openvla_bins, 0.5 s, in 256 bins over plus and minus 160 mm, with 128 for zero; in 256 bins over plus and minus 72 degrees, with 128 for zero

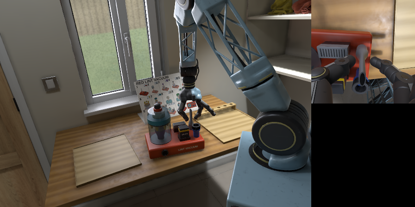R 199 74 1185, 13 91 40, 98 -18 11, 30, tips 0 -28 176, 30 119 162, 0 25 178, -30 118 162. Base. Camera 699, -10 -91 -40

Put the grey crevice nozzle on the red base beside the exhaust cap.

125 106 118 128 128 128 80 128 120 128 128 130 126 128 137 128 128 130 126 128 128 128
